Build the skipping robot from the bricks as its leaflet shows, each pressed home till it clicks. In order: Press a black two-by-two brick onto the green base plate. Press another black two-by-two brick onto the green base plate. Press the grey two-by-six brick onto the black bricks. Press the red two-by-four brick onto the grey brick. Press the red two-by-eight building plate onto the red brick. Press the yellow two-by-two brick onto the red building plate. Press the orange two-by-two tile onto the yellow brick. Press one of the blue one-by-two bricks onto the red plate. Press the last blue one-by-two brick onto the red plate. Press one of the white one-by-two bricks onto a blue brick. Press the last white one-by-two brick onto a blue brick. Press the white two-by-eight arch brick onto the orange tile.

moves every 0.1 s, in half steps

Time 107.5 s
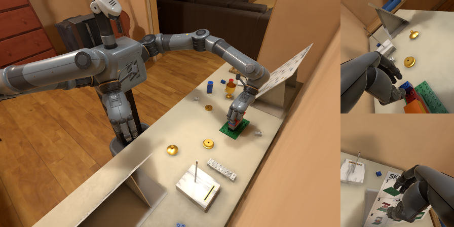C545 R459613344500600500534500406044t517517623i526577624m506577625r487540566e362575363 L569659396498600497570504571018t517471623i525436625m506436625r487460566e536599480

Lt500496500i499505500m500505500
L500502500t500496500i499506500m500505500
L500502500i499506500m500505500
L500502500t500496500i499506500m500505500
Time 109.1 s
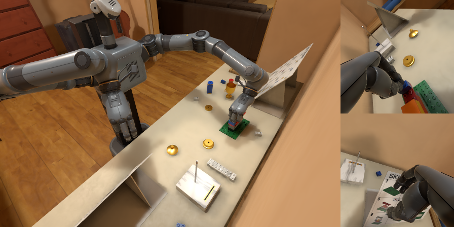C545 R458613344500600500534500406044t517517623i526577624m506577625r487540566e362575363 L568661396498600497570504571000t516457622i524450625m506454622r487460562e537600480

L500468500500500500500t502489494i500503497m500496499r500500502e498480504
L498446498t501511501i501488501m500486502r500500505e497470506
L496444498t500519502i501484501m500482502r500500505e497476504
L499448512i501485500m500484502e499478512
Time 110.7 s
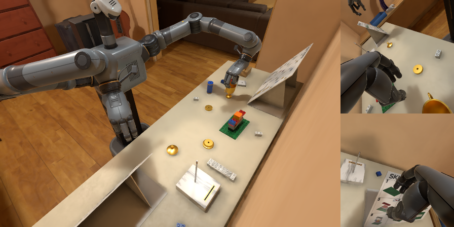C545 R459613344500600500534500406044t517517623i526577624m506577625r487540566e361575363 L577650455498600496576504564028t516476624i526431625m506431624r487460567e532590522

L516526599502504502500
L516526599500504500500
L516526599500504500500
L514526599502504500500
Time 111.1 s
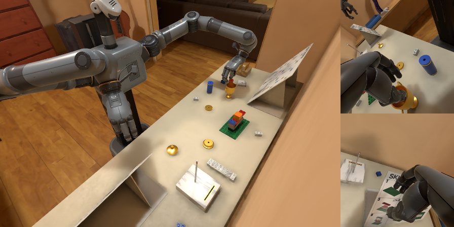C545 R459613344500600500534500406044t517517623i526577624m506577625r487540566e361575363 L580655474497600496578504562028t516476624i526431625m506431624r487460567e529591530

L514528597502504500500
R500500500 L516530597502506500500
L516530597
L515532589500504500500
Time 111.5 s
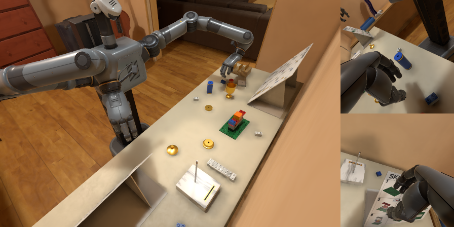C545 R459613344500600500534500406044t517517623i526577624m506577625r487540566e361575363 L583662498497600497580504560028t516476624i526431625m506431624r487460567e526592535

L511534575500504500500
L508534549
L505534526
L501526508
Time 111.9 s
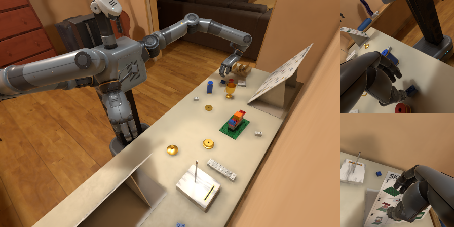C545 R459613344500600500534500406044t517517623i526577624m506577625r487540566e362575363 L584670507497600497581504558028t516476624i526431625m506431624r487460567e527595534

hold
L500500500
hold
L500500500
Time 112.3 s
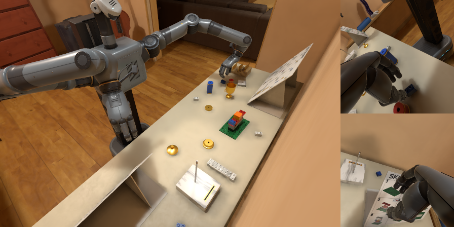C545 R459613344500600500534500406044t517517623i526577624m506577625r487540566e361575363 L584670507497600497581504558028t516476624i526431625m506431624r487460567e527595534

L498510500500496500500
L498528498500490500500
L498540498500486500500
L498546498500488500500e507508493
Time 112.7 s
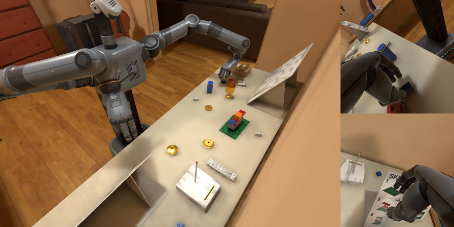C545 R459613344500600500534500406044t517517623i526577624m506577625r487540566e361575363 L584677507497600497577504564028t516476624i526431625m506431624r487460567e528597534

L498542500500492500500e507504489
L500530500500496500500e507508491
L500518500
hold
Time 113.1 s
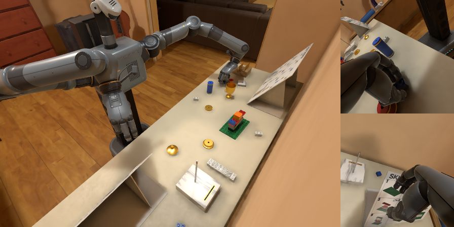C545 R459613344500600500534500406044t517517623i526577624m506577625r487540566e361575363 L584683507497600497575504566028t516476624i526431625m506431624r487460567e529598532

hold
hold
hold
Lt500496500i500503500m500502501
Lt500494500i500505500m500504501
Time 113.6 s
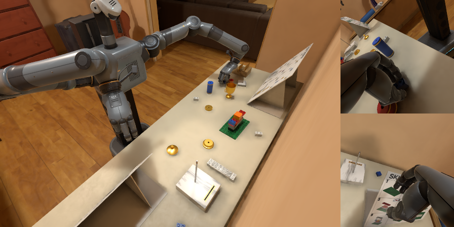C545 R459613344500600500534500406044t517517623i526577624m506577625r487540566e361575363 L584683507497600497575504566025t517474624i525432625m506432625r487460567e529598532

Lt500494500i500505500m500505500
Lt500495500i500505500m500506500
Lt500495500i500505500m500506500
Lt500495500i500505500m500505500
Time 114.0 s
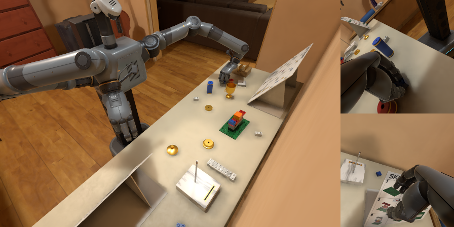C545 R459613344500600500534500406044t517517623i526577624m506577625r487540566e361574363 L584683507497600497575504566013t516468624i525438625m506438625r487460567e529598532

Lt500499500i500501500m500501500
Lt502486495i499507497m500507496r500500499
Lt504472488i499514494m500513493r500500497
Lt505463481i498519492m500518490
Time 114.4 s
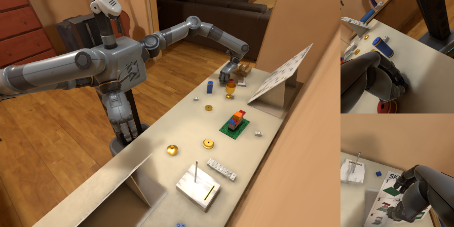C545 R459613344500600500534500406044t517517623i526577624m506577625r487540566e361575363 L584683507497600497575504566010t517466623i525439624m506440624r487460565e529598532

Lt505465482m500517491r500500497
Lr500500497
Lm500518491r500500497
Lr500500497
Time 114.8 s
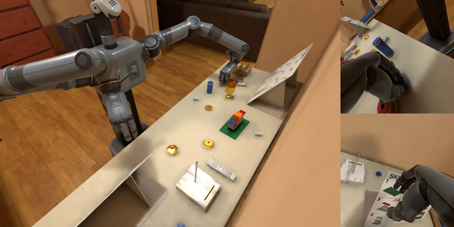C545 R459613344500600500534500406044t517517623i526577624m506577625r487540566e361574363 L584683507497600497575504566009t516465623i525439624m506440624r487460561e529598532

hold
L500498500r500499497
L500486500
L500468498
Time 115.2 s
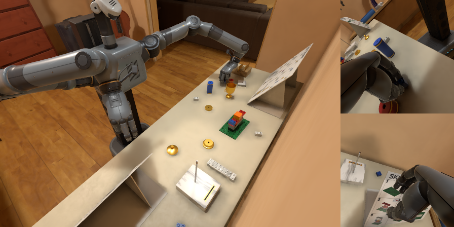C545 R459613344500600500534500406044t517517623i526577624m506577625r487540566e361575363 L584681507497600497575504566009t516465623i525439624m506440624r487459558e529598533

L499450492r500499499
L500438480
L501430458500498500500
L503428437
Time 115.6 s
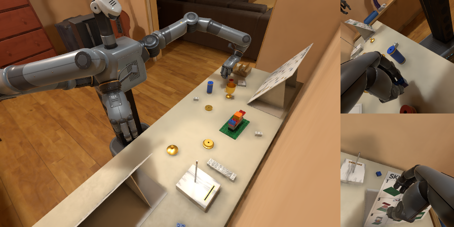C545 R459613344500600500534500406044t517517623i526577624m506577625r487540566e362574363 L584667500498600497574504567009t516465623i525439624m506440624r487458557e526594535

L503434421
L503442411500498500500
L503454407
L503466405500498500500
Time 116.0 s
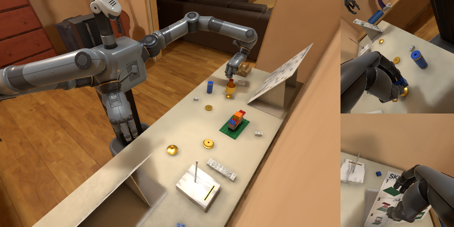C545 R459613344500600500534500406044t517517623i526577624m506577625r487540566e362574363 L585655481498600497574504568009t516465623i525439624m506440624r487458557e528592531

L502474399e523496453
L504482397500498500500e524496445
L504488397
L504494397500498500500
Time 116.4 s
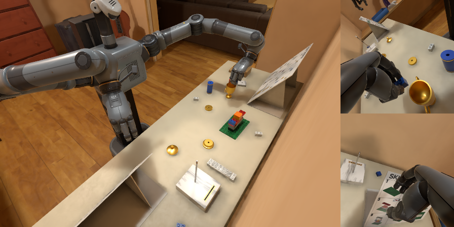C545 R459613344500600500534500406044t517517623i526577624m506577625r487540566e361574363 L586651458497600498573504569009t516465623i525439624m506440624r487458557e534592520

L504496397
L504500397498498498500
L504502397498498498500
L504504397500498500500e505510409
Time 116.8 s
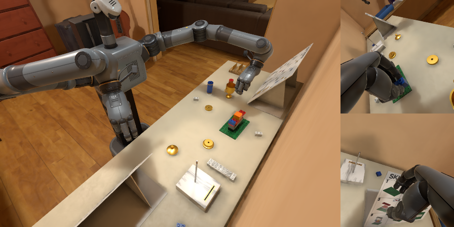C545 R459613344500600500534500406044t517517623i526577624m506577625r487540566e361574363 L587652436497600497572504570009t516465623i525439624m506440624r487458557e538595504

L504510397500498500500
L503516405500498498500
L502528429
L503536457
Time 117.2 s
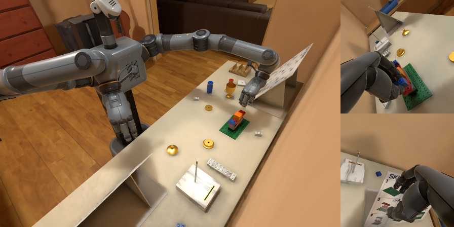C545 R459613344500600500534500406044t517517623i526577624m506577625r487540566e361574363 L588656417497600498571504570009t516465623i525439624m506440624r487458557e537600482

L502534482
L502528496
L502514502
hold
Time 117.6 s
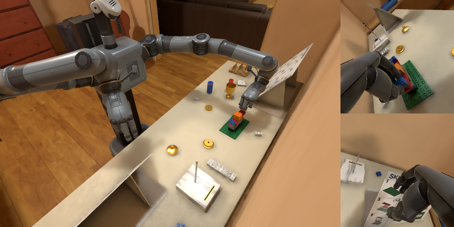C545 R459613344500600500534500406044t517517623i526577624m506577625r487540566e361574363 L588661416497600497571504570009t516465623i525439624m506440624r487458557e536603479

L500500500
hold
L498502500500498500500
L500506500500496502500
L502512500498494504500
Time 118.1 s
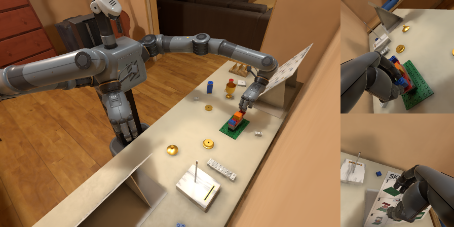C545 R459613344500600500534500406044t517517623i526577624m506577625r487540566e362574363 L588662416497600497569504572009t516465623i525439624m506440624r487458557e537604479

L500512500
L500510500
L500508500t505466483i498520491r500499499
L500508500
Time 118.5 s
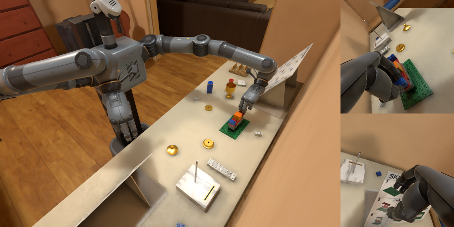C545 R459613344500600500534500406044t517517623i526577624m506577625r487540566e361574363 L588664416496600497568506573009t516465623i525439624m506440624r486457557e537605479

hold
L500502500
hold
hold
L500508500
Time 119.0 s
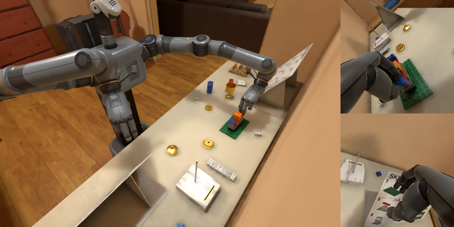C545 R459613344500600500534500406044t517517623i526577624m506577625r487540566e361574363 L588665416496600496568506573009t516465623i525440624m506440624r486457556e537605479

L500512500
L500516500
L500518500
L500516500
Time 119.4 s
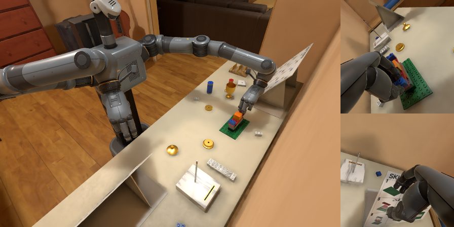C545 R458613344500600500534500406044t517517623i526577624m506577625r487540566e362574363 L588666416496600496568506573009t516465623i525440624m506440624r486457556e537606478

hold
L500516498
hold
L500514498t504473489i499515495m500513494
L500508498t501490497i500505498m500505498
L500500500500500500500t500501500i500499500m500499500
L500498500498500500500t500501500i500499500
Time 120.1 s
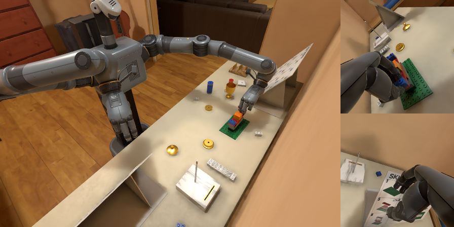C545 R459613344500600500534500406044t517517623i526577624m506577625r487540566e361575363 L588665416496600496568505573011t516467623i525439624m506439624r486457556e537606479

R500500500 Lt500501500i500498500m500498500
Lt500501500i500498500m500498500
R500500500 Lt500506500i501494500m500494500r500501502
L500500502t501509500i501493500m500494500r500501505
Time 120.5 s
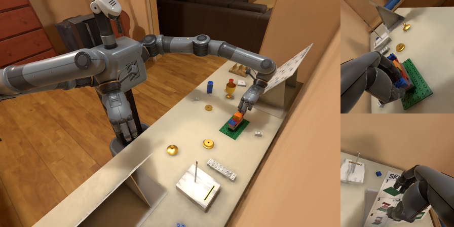C545 R459613344500600500534500406044t517517623i526577624m506577625r487540566e361575363 L588665416496600495568506573021t516472623i525434624m506434624r486458557e537606480

L500500502t501506500i500496500r500501505
Lr500501505
Lm500498500r500501505
R500496500 L500496500r500501504
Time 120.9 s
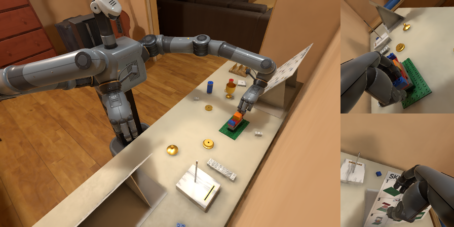C545 R459613344500600500534500406044t517517623i526577624m506577625r487540566e362574363 L588665416496600495568506573028t517476623i525431624m506431624r487459564e537606480

R500486500e500482502 L500486500r500501503e500488502
R500470500e498466502 L500470500e500472502
R498456502e500458502 L500456500m500501500e500458502
R498448502e500458500 L498448500e500454502
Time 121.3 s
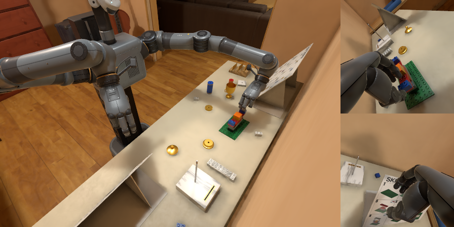C545 R459607344500600500534500406044t517517623i526577624m506577625r487540566e362569363 L588659416496600495568506573029t517476623i525431624m506430624r487460566e537600480

R500450500e500458500 L498450500e500454502
R500458500e500460500 L500458500e500458500
R500464500e500460500 L500464500e500462500
R500464500e500460500 L500462500e500462500
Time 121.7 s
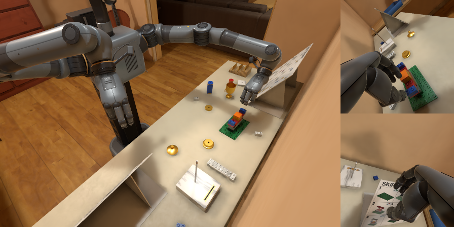C545 R459596344500600500534500406044t517517623i526577624m506577625r487540566e362559363 L588648416496600495568506573028t517476623i525431624m506431624r487460566e537591481

R498460500e500460500 L500460500e500460500
R498460500e500458500 L500460500e500458500
R500466500e498458500 L500468500e500460498
R500480500e500470500 L500480500e500474498
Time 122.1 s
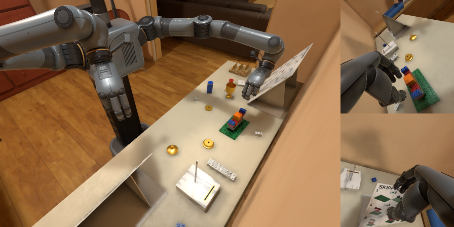C545 R459589344500600500534500406044t517517623i526577624m506577625r487540566e362550363 L588641416496600495568506573028t517476623i525431624m506431624r487460566e537582480

L500494500
hold
hold
hold
hold
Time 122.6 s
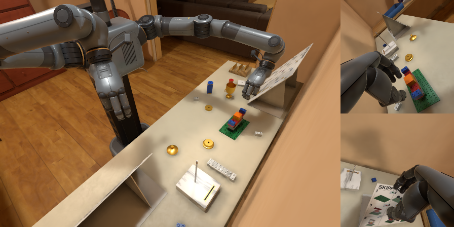C545 R459588344500600500534500406044t517517623i526577624m506577625r487540566e361549363 L588640416496600495568506573028t517476623i525431624m506431624r487460566e537581480

L487504512t500501500i500498500m500498500
L473512523
L458520539500494500500
L444524551500488500500
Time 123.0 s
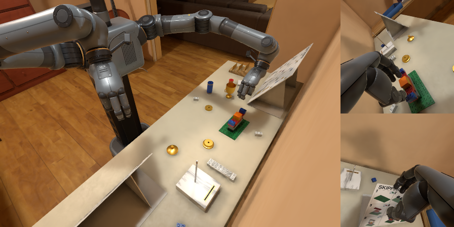C545 R459588344500600500534500406044t517517623i526577624m506577625r487540566e361549363 L583643420497600496567506574031t517477623i526430624m506429624r487460566e539579494

L431526561500484500500e490466620
L425530565500482500500e481468611
L423530564500480502500e472470602
L423532564500480502500
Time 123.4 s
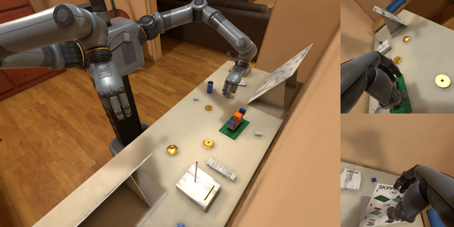C545 R459588344500600500534500406044t517517623i526577624m506577625r487540566e361549363 L567649434498600496556505582031t517477623i526429624m506429624r487460566e535572519

L423532564500482500500
L423532566500482500500
L425532563500482502500
L425532563500482502500
